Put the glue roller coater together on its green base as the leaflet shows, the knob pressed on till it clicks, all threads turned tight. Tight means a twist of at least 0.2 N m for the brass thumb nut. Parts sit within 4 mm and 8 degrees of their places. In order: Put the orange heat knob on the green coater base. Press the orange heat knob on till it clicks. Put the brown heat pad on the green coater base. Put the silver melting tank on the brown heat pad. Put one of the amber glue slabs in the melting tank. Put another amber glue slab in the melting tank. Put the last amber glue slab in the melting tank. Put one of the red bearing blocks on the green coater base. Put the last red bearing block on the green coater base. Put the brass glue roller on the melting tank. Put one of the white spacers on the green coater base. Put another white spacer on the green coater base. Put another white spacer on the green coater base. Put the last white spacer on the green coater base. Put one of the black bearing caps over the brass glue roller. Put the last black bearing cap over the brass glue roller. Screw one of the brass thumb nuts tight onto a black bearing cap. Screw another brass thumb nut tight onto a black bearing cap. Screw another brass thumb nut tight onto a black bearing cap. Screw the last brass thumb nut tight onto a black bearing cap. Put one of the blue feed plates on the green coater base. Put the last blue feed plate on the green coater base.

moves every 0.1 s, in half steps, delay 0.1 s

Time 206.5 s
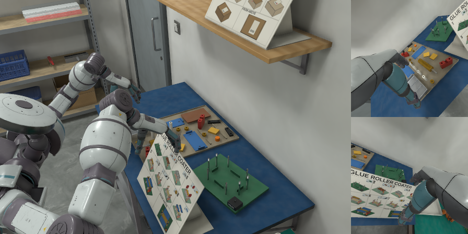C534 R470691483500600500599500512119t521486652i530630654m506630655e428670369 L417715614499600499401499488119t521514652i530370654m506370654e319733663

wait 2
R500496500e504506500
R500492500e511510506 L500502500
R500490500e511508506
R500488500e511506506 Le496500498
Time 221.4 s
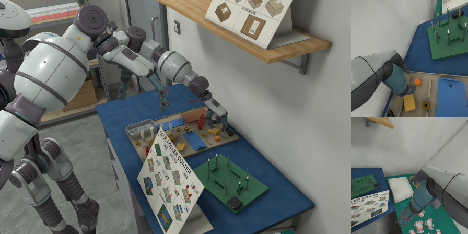C534 R468620455500600501593500464119t521486652i530630654m506630655e378622388 L540761606500600499411500546025t521474653i522411655m508446593e432654673

L498556492500486500500e514520482
L500544498
L500524500
hold
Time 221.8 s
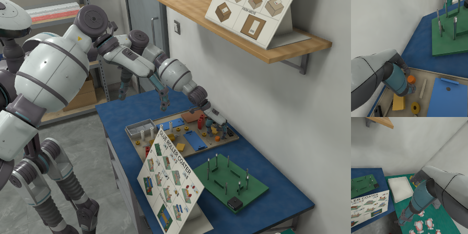C534 R468620455500600501593500464119t521486652i530630654m506630655e378622388 L540772605500600500407500536025t521474653i522411655m508446593e435658670

hold
hold
L500502500
L500506500
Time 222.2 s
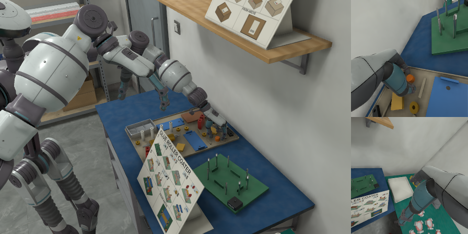C534 R468620455500600501593500464119t521486652i530630654m506630655e378622388 L539773605500600500407500537025t521474653i522411655m508446593e435659669

L500508500
L500510500
L500510500
L498500500
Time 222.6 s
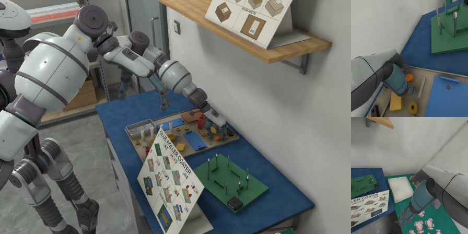C534 R468620455500600501593500464119t521486652i530630654m506630655e378622388 L539775605500600500407500537025t521474653i522411655m508446593e435659669

hold
L502500500
hold
hold
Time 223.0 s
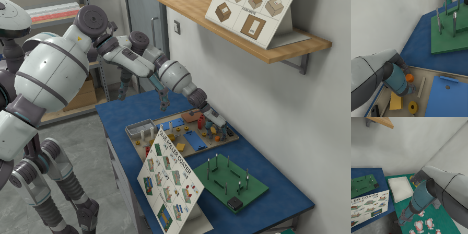C534 R468620455500600501593500464119t521486652i530630654m506630655e378622388 L539775605500600500407500537025t521473653i522411655m508446593e435659669

hold
Lt500498500i500503500
L502498500t500495500i500506500
Lt500492500i501509500
Lt500490500i501507500
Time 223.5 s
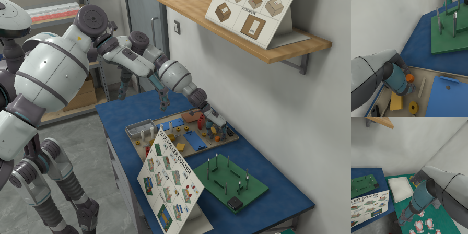C534 R468620455500600501593500464119t521486652i530630654m506630655e378622388 L539774605500600500407500537019t521470653i522415655m508446593e435659669

Lt500491500i501506500
Lt500497500i500505500
Lt500500499i500505499
Lt501496498i501508497m500500497
